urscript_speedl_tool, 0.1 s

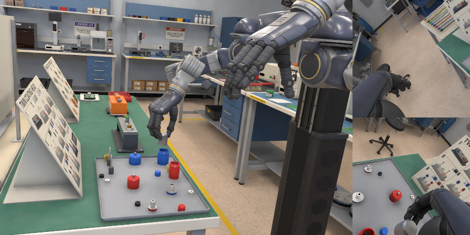R -16 315 960, 0 100 0, -75 0 -66, 23, tips 15 27 124, 23 65 125, 6 65 125, -10 43 56, -22 41 51. L 155 88 551, 0 100 0, 96 0 27, 96, tips 15 12 123, 21 -106 124, 4 -106 125, -13 -107 122, -28 -104 102. Base. Camera 1314, 2 26 97, 100 -8 0

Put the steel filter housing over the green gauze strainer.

speedl(in_tool([-0.150, -0.050, -0.050, -0.01, -0.04, -0.69]), a=5) # right
rq_move(234) # right
set_thumb([0.000, 0.000, 0.000]) # right
set_index([0.000, 0.000, 0.000]) # right
set_middle([0.000, 0.000, 0.000]) # right
set_ring([0.000, 0.000, 0.000]) # right
set_little([0.000, 0.000, 0.000]) # right
speedl(in_tool([0.000, 0.000, 0.000, 0.00, 0.00, 0.00]), a=5) # left
rq_move(0) # left
set_thumb([0.000, 0.000, 0.000]) # left
set_index([0.000, 0.000, 0.000]) # left
set_middle([0.000, 0.000, 0.000]) # left
set_ring([0.000, 0.000, 0.000]) # left
set_little([0.000, 0.000, 0.000]) # left
set_base([0.000, 0.000, 0.00])
